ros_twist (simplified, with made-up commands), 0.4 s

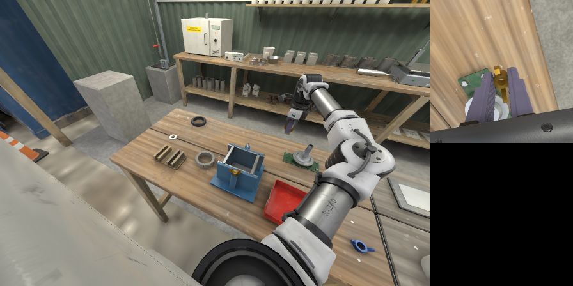R 904 -22 121, 1 1 -100, 99 -13 0, 16. Base. Camera 243 38 561, 64 34 -69, 47 -88 0

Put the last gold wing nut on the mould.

twist: {linear: {x: -0.099, y: 0.060, z: 0.125}, angular: {x: -0.01, y: 0.01, z: 0.00}}
gripper: {position: 0.000}
cmd_vel: {linear: {x: 0.000, y: 0.000}, angular: {z: 0.000}}
